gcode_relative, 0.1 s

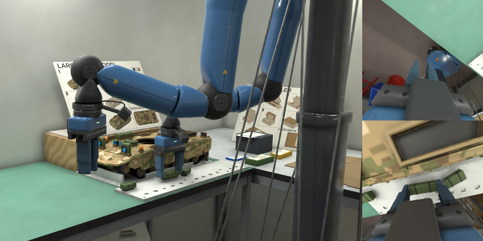R 367 25 26, 0 0 -100, -24 -97 0, 70. L 276 482 155, 0 0 -100, 28 -96 0, 22. Base. Camera -486 1229 444, 55 -82 -16, -83 -56 3

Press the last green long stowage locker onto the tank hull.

T1 G91 G1 X5.3 Y-3.0 Z16.6 A0.0 B0.0 C0.5 S59.9
